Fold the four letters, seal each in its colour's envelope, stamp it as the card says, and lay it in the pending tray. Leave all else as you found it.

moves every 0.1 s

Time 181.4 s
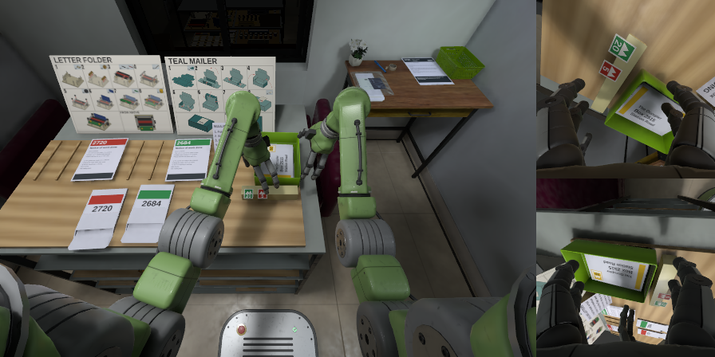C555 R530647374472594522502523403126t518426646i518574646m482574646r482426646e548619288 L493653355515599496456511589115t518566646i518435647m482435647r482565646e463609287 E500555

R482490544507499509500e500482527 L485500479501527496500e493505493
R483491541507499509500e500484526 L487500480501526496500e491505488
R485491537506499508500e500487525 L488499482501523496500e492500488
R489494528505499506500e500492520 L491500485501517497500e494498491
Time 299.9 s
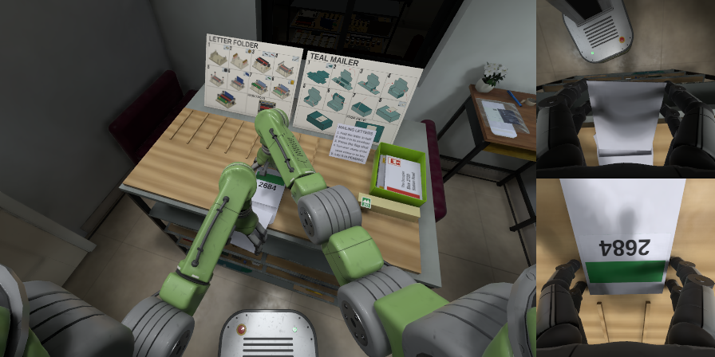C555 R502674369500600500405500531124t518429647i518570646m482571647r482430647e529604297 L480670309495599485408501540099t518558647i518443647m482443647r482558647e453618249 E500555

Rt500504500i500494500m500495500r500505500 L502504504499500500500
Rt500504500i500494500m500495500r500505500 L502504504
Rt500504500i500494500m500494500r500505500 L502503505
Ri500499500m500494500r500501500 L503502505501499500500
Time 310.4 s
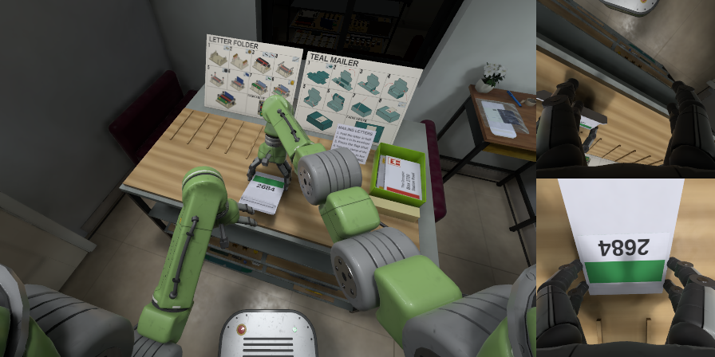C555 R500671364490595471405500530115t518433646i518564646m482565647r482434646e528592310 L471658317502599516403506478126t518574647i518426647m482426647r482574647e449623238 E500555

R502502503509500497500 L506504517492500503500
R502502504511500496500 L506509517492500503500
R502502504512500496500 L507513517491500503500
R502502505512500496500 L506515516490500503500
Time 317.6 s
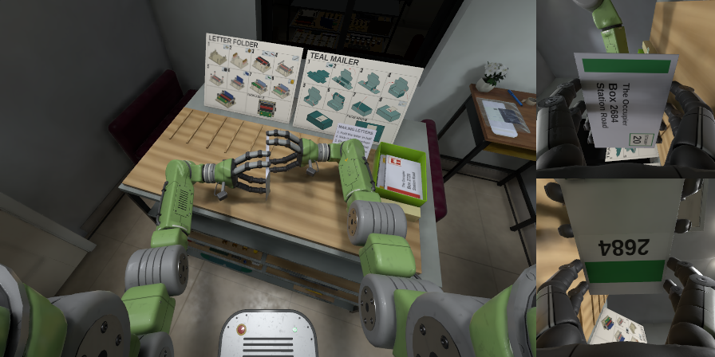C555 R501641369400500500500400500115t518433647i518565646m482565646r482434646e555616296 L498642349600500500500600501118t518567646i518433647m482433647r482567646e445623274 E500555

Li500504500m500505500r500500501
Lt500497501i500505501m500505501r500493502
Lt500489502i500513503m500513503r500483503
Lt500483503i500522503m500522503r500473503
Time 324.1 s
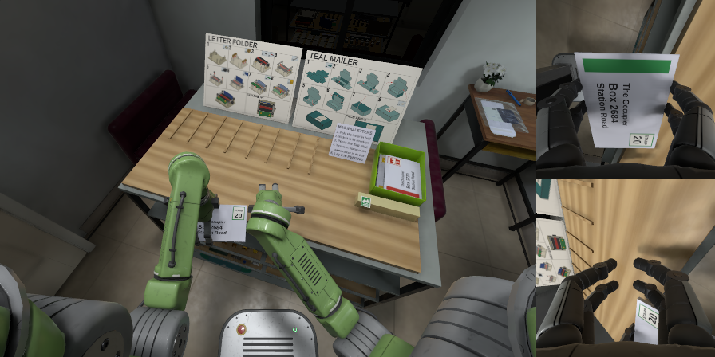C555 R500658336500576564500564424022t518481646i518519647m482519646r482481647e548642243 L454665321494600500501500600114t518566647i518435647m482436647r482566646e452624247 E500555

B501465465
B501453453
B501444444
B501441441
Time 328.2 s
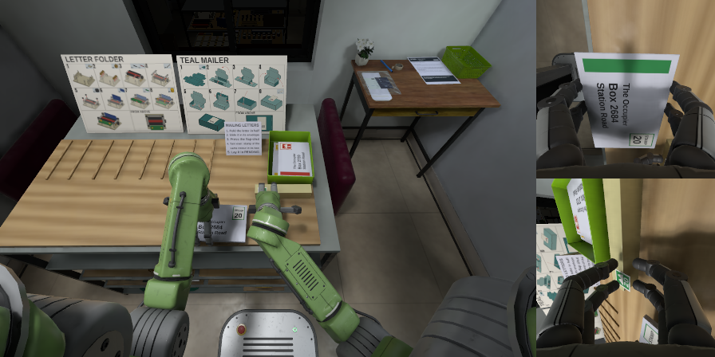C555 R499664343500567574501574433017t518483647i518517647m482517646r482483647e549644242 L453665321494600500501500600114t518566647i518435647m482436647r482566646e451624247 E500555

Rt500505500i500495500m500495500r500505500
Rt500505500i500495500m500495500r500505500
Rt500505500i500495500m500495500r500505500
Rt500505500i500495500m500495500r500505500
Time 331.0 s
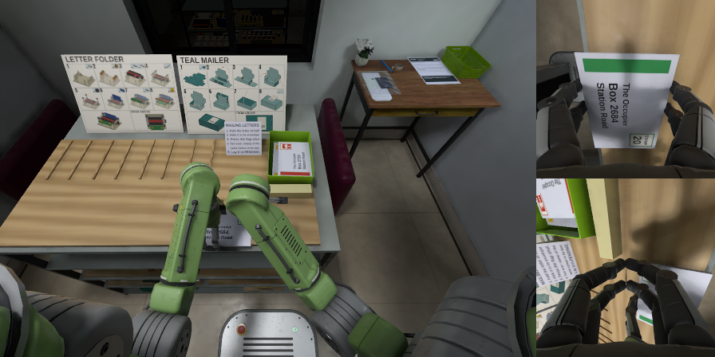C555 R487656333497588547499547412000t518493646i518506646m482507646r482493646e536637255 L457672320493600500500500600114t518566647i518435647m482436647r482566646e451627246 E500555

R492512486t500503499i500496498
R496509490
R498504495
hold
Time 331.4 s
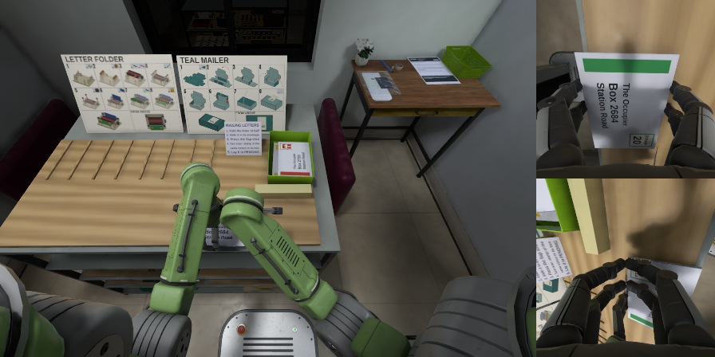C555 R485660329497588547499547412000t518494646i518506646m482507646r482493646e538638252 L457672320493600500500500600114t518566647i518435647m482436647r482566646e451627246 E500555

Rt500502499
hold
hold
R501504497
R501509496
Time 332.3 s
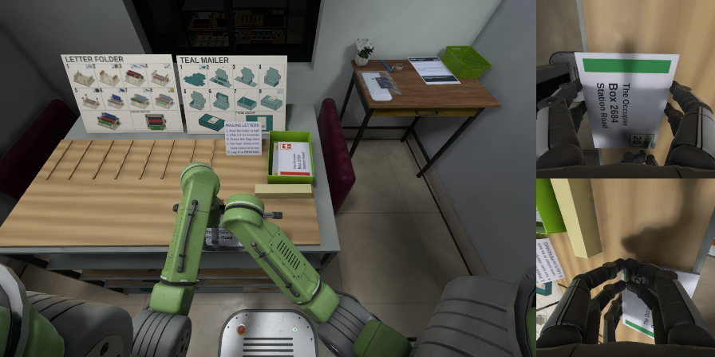C555 R485666328497589545499545411000t518493646i518506646m482507646r482493646e539639251 L457672320493600500500500600114t518566647i518435647m482436647r482566646e451627246 E500555

R500504499488500500500
R500504499484500500500
R500503499481499500500
R500503499480499500500
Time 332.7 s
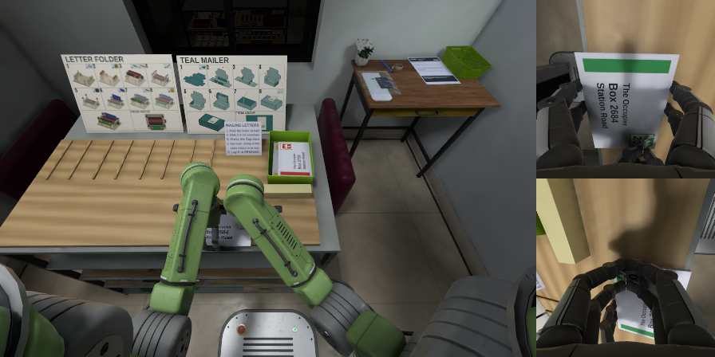C555 R485668327496597525499525403000t518493646i518506646m482507646r482493646e535635258 L457672320493600500500500600114t518566647i518435647m482436647r482566646e451627246 E500555

R500502499480499500500 Lt500488502r500473503
R500502499480500499500
R500502500480500498500
R500503500481499498500t500502499r500505498
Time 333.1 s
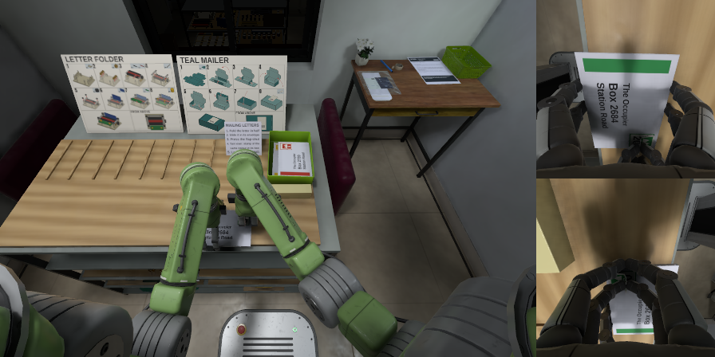C555 R485669327498600497500497400000t518493646i518506646m482507646r482493646e530626268 L457672320493600500500500600114t518566647i518435647m482436647r482566646e451627245 E500555

R500503500484500499500
R501504500488500499500i500497499e494482517 Le500501501
R501507499493500499500e496490510
R500510498496500499500e498497505
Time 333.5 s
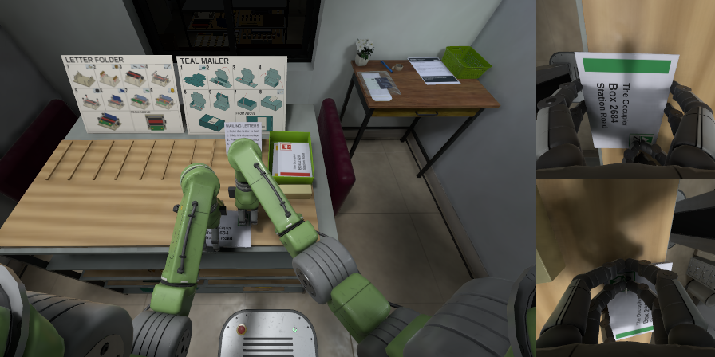C555 R485671327499598479500479402000t518493646i518506646m482507646r482494646e527620276 L457673320493600500500500600114t518566647i518435647m482436647r482566646e451628245 E500555

R500510497e499502501
Re500503499
Rr500503500
hold
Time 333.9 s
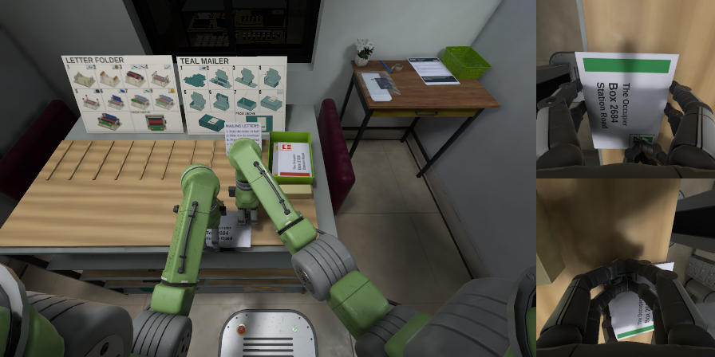C555 R484672327499597478500478403000t518493646i518506646m482508646r482496644e526619277 L457674320493600500500500600114t518566647i518435647m482436647r482566646e451629246 E500555

Ri500510500m500509500r500495503
Rt500503499i500508499m500508499r500492504
Ri500509500r500491505
Ri500511501m500508498r500490505 Lm500523503
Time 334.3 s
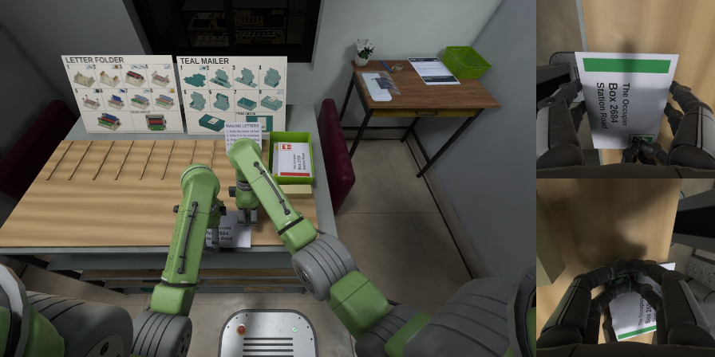C555 R485672327499597478500478403002t518496645i518514645m482513645r482497643e526619276 L457674320493600500500500600114t518566647i518435647m482435647r482566646e451628245 E500555

Ri500512501m500507498r500489505
Ri500512501m500508498r500487505
Ri500512500m500510500r500486506
Ri500513500m500514502r500486506
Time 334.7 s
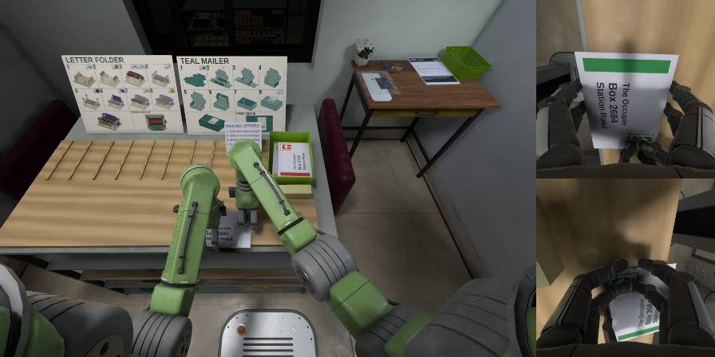C555 R485672327499597478500478403014t518496645i518526647m482516644r482498642e527620276 L457673319493600500501500600114t518566647i518435647m482435647r482565647e451628245 E500555

hold
Rm500516503r500496504
Ri500503500m500514501r500498503
Rm500509500r500500503
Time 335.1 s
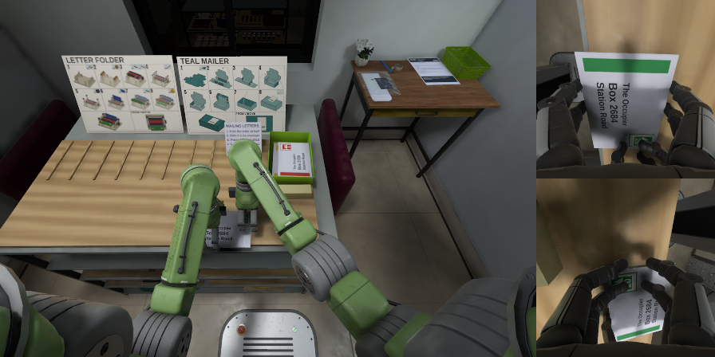C555 R484672327499597477500477403025t518496645i518537647m482533647r482497642e526620277 L457673320493600500501500600114t518566647i518435647m482435647r482565647e451628246 E500555

Rr500499503
R501503498m500501500
R501495500r500493505
R501487502r500489506
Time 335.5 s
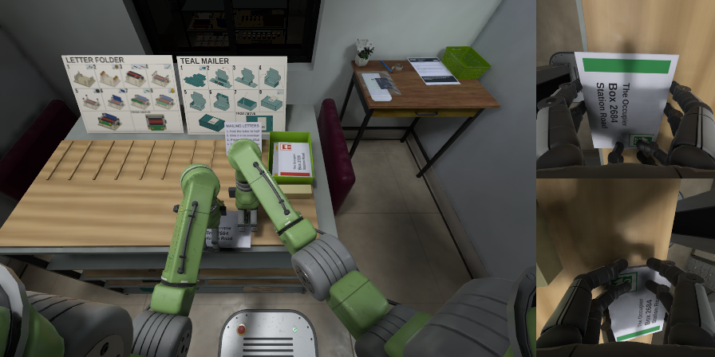C555 R485672327499597477500477403025t518496645i518537647m482538646r482499643e526619277 L457673320494600500501500600114t518566647i518435647m482435647r482565647e451628245 E500555

R501488499502499500500r500484506 Lm500525503
R501494495r500494502
R501499492502500500500r500501500
R501501493503500500500
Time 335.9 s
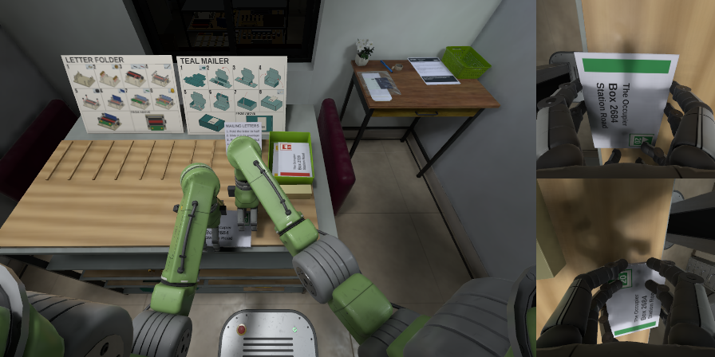C555 R485669326500598479500479402025t518496645i518537647m482538646r482488648e527618275 L457673320493600500500500600114t518566647i518435647m482435647r482565646e451628245 E500555

R500507495r500504499
R500511496r500502499
R500511497
R500511496
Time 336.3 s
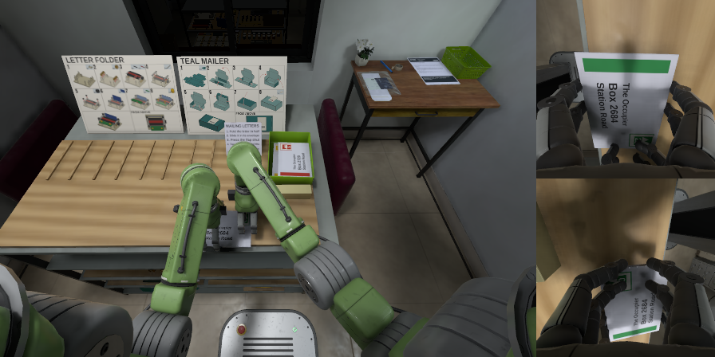C555 R485671325499598482501482402025t518496645i518537647m482538646r482495645e528621273 L457673320493600500500500600114t518566647i518435647m482435647r482565647e451628245 E500555

R500510495r500495503
R501507496r500492504 Lm500524503
R502499497r500489505
R503491498501500499500r500487506
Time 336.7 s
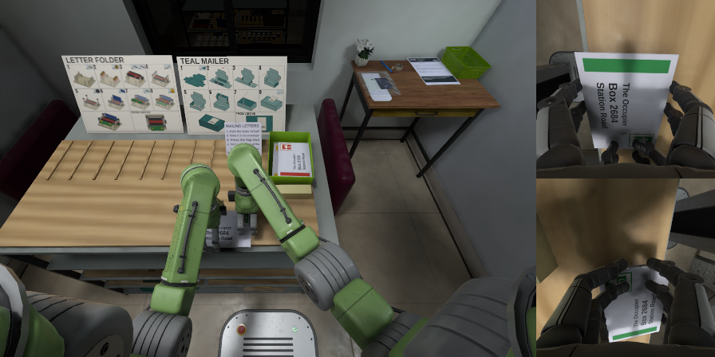C555 R484672325499598481501481402025t518496645i518537647m482538646r482497643e528621273 L457673320493600500500500600114t518566647i518435647m482435647r482565647e451628246 E500555

R508485499503500500500r500485506
R515481499504500502500r500487504
R528480497506501504500r500500501
R536481495507501506500r500506498
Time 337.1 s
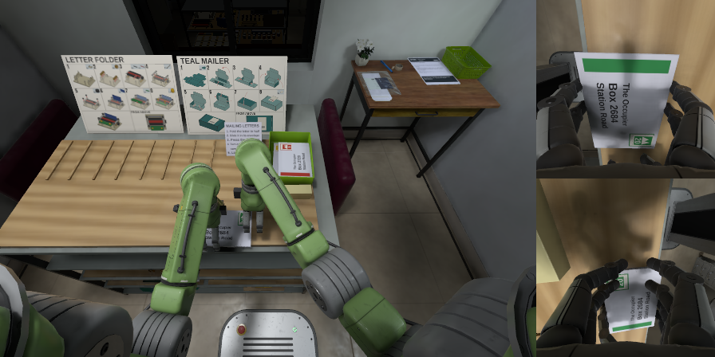C555 R491665324496599487500487401025t518496645i518537647m482538646r482483649e533620268 L457673320494600500500500600114t518566647i518435647m482435647r482565646e451628245 E500555

R533485495507501506500r500509498
R523489497505500504500r500506498
R512495498
R504498499500500500500
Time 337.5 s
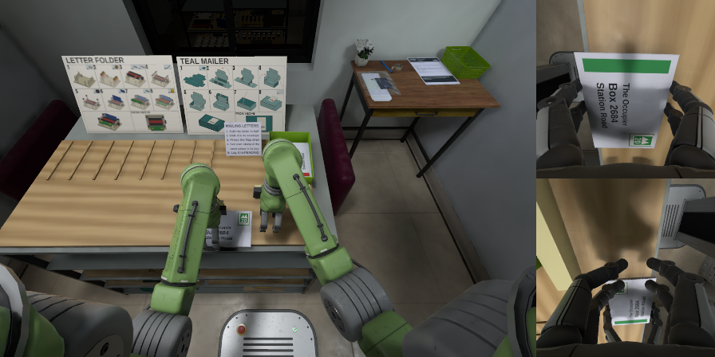C555 R500660324489599495501495400025t518496645i518537647m482538646r482491647e539622261 L457673320493600500500500600114t518566647i518435647m482435647r482565647e450628246 E500555

Rr500501500
hold
R501500499t500486502i500483500m500483500r500488500
R508499500501500500500t500478502i500489500m500489500r500482500 L500494499500498500500
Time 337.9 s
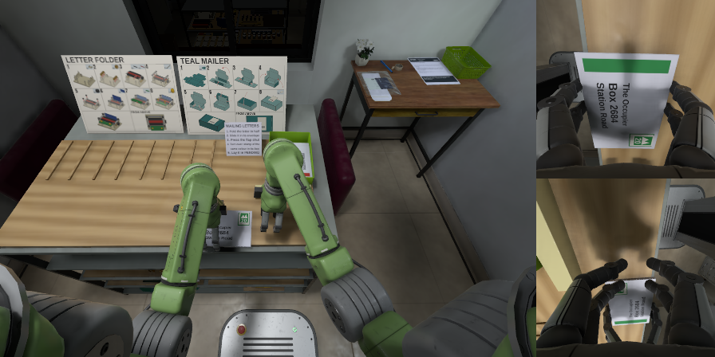C555 R500660324489599494500494400025t518496645i518537647m482537646r482491647e539622261 L457673320493600500500500600114t518566647i518435647m482435647r482565646e451628245 E500555

R516498503502500499500t500475501i500497500m500497500r500478500 L500488499500495499500
R528497506502500498500t500478500i500510500m500510500r500479500 L500480499499491499500
R538496507503500498500t500481500i500516500m500516500r500480500 L502474500499487499500
R547495508503500497500t500482500i500518500m500518500r500481500 L508473506499485499500
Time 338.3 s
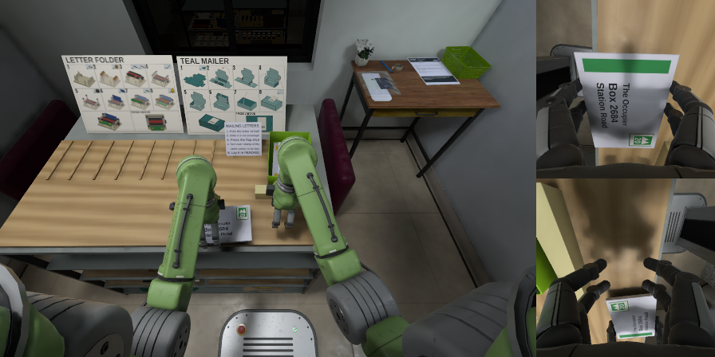C555 R511660326491600497500497400056t518464647i518536647m482536647r482464647e542622259 L457666320495600499488501599114t518566647i518435647m482435647r482565647e451623247 E500555

R550494510503500497500t500482500i500519500m500518500r500481500 L516477513498483499500
R551494511504500497500t500482500i500519500m500519500r500481500 L526482524498482498500e507484533
R551495511504500497500t500483500i500518499m500519500r500482499 L534487531499481498500e511490540
R551495510504500496500t500483499i500518499m500519499r500482499 L538490535499480498500e513490542
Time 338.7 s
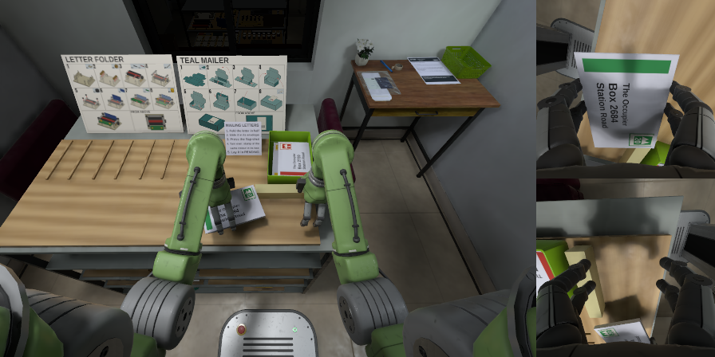C555 R532656331494600502500502400102t518441647i518559647m482559647r482441647e546622259 L467657329498600495463504593114t518566647i518435647m482435647r482565647e454615260 E500555

R550494510504500496500t500488500i500515499m500515499r500485499 L539491535499479498500
R548495509503500497500 L538493533499478497500
R543495508503500497500t500494500i500504500m500504500 L536495532499478497500
R533496505503500497500t500497499 L536496532499477497500
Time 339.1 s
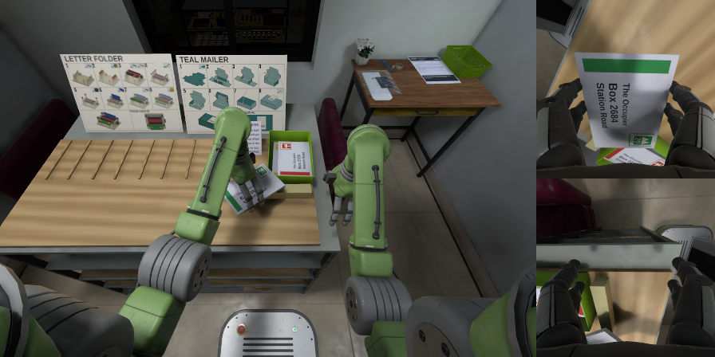C555 R552654335498600507500507400126t518428647i518574646m482574646r482426646e550623260 L483654343502600492437508577114t518566647i518435647m482435647r482565647e460608276 E500555

R522497503 L535497532499477498500
R511498502 L535497532500477498500
Re499481493 L535497532500478497500
L536497533500477497500
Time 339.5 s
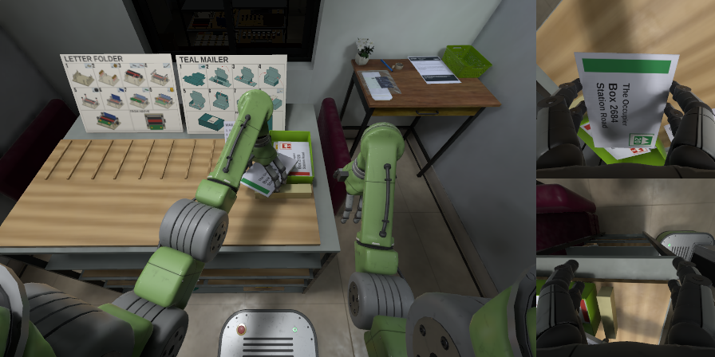C555 R558653336500600509501509400126t518426646i518574646m482574646r482426646e551624261 L496653355506599491418510556114t518566647i518435647m482435647r482565647e467602290 E500555

L536497532500477497500
Re498481491 L535497532500477497500
Re498481491 L533497531500478497500
Re498480491 L529497527500481498500e517488527
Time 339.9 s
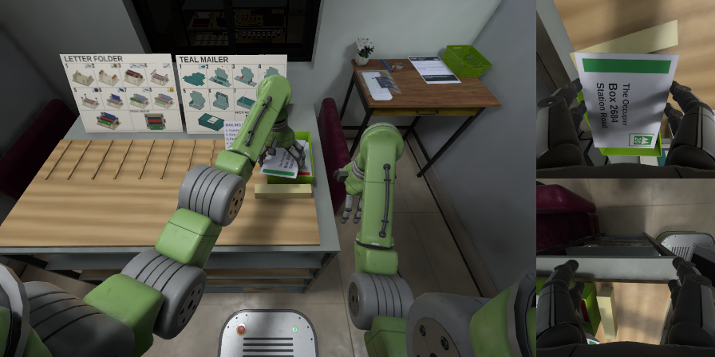C555 R558653336500600509500509400126t518426646i518574646m482574646r482426646e551624261 L513652370513599492404515523114t518566647i518435647m482435647r482565647e475593303 E500555

L524498523500484498500
L517499516501489498500
L511499511501492499500
hold
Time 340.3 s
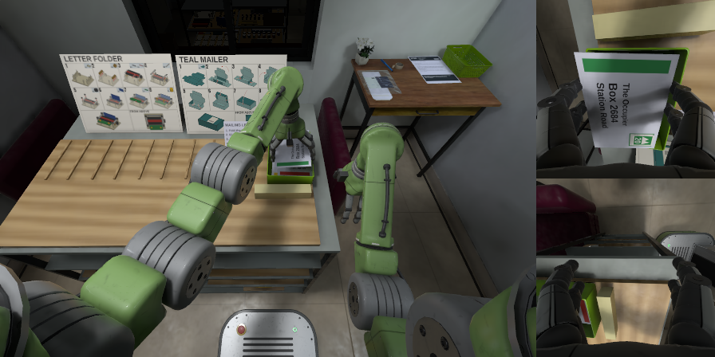C555 R558654336500600509501509400126t518426646i518574646m482574646r482426646e550624261 L521652377516599493401516505114t518566647i518435647m482435647r482565647e480588310 E500555

L500499501
hold
hold
hold
hold
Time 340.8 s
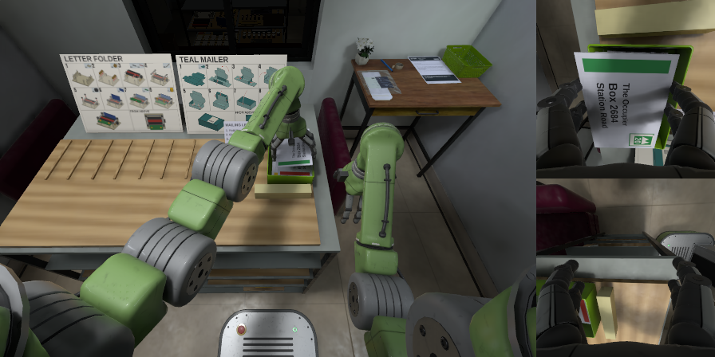C555 R558654336500600509500509400126t518426646i518574646m482574646r482426646e551624261 L521652378516599494401516504114t518566647i518435647m482435647r482565647e480588311 E500555

hold
R498499498
L498499498
Li500525503
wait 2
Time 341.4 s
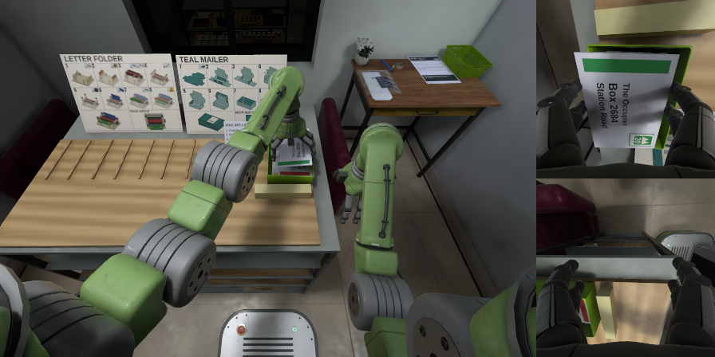C555 R558653336500600509500509400126t518426646i518574646m482574646r482426646e551624261 L521652378516599494401516504114t518566647i518435647m482435647r482565646e480588310 E500555

L499503499
L499508499e500507501
L499513499
L499516498
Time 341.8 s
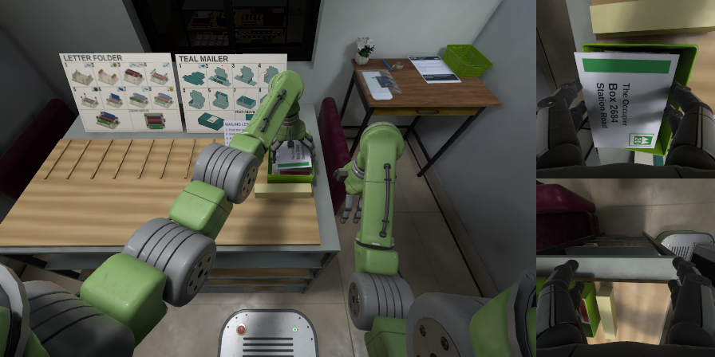C555 R558653336500600509500509400126t518426646i518574646m482574646r482426646e550623261 L521654378516599494401516504114t518566647i518435647m482435647r482565646e480590311 E500555

L500513499
L499511498
Le499507499
hold
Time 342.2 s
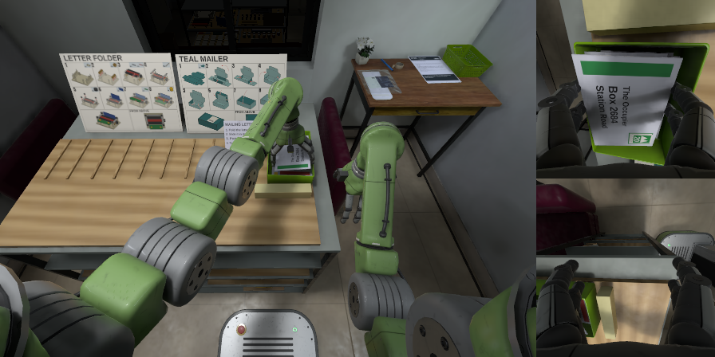C555 R558653336500600509500509400126t518426646i518574646m482574646r482426646e550623261 L521659378516599494401516504114t518566647i518436647m482435647r482565647e480592311 E500555

L499499498
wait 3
Lt500494501i500512502m500512502r500487502
L499500499t500499500i500500501m500500501r500500501
Lt500501500i500499500m500499500r500501500
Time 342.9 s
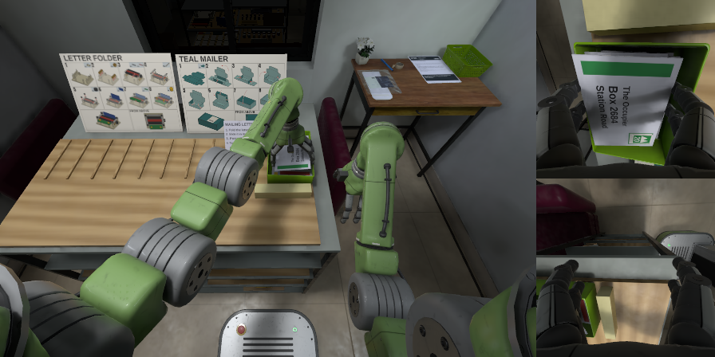C555 R558653336500600509500509400126t518426646i518574646m482574646r482426646e550623261 L521659378516599494401516504116t518567646i518435647m482434647r482566646e480592311 E500555

L499497498t500501500i500499500m500499500r500501500
L498491498t500502500i500499500m500499500r500502500
L498484498t500502500i500498500m500498500r500502500
L498475497t500504500i500494500m500495500r500505500
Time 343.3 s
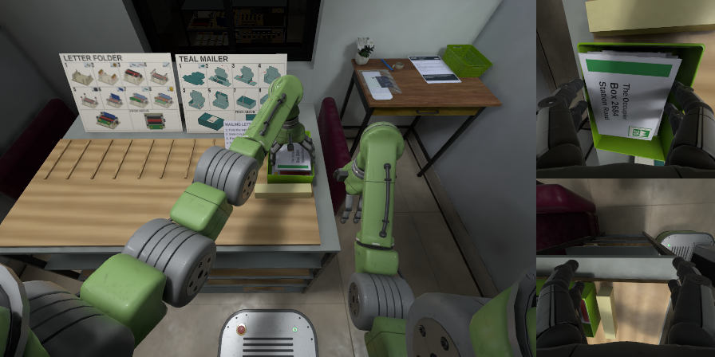C555 R558653336500600509500509400126t518426646i518574646m482574646r482426646e550623261 L521656378516599494401516504121t518569646i518432647m482432647r482569646e480591310 E500555

L497470494501502502500i500496500
L491471485503507505500i500497500r500502500e500501488
L484477475504513509500
R499499499 L475482469505518510500
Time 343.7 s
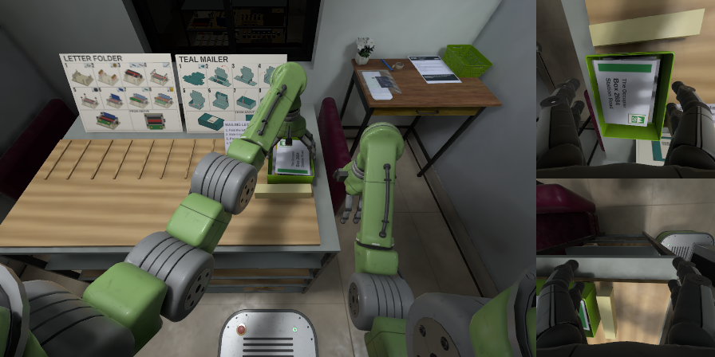C555 R558653336500600508501508400126t518426646i518574646m482574646r482426646e550624261 L519646374511599497401512511126t518573646i518428647m482428647r482573646e479592304 E500555

L467485469504520509500
L459490474502521506500
L454495479500522503500
L452499482499522501500
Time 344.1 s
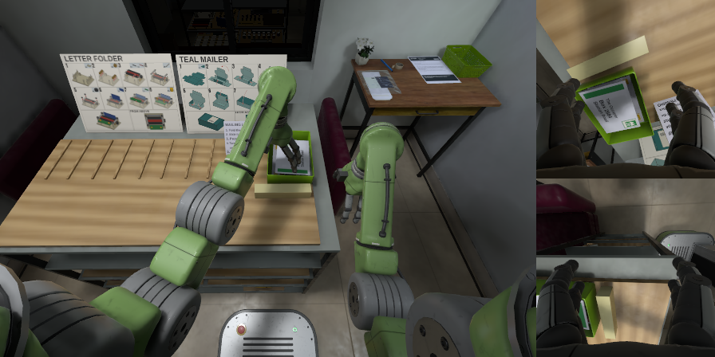C555 R558653336500600509500509400126t518426646i518574646m482574646r482426646e550624261 L502641363501600501409500542126t518573646i518427647m482428647r482572646e472598294 E500555

L454499484499521501500e477505482
L459499485499519501500
L466499487499516501500
L475500490499512501500
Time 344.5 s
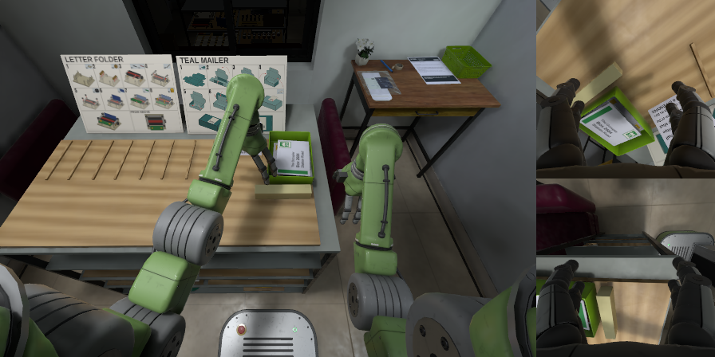C555 R558654336500600508500508400126t518426646i518574646m482574646r482426646e551624261 L486642357500600501424500565126t518573646i518427647m482428647r482572646e464602286 E500555

L484499494500508501500
L492499497
hold
hold
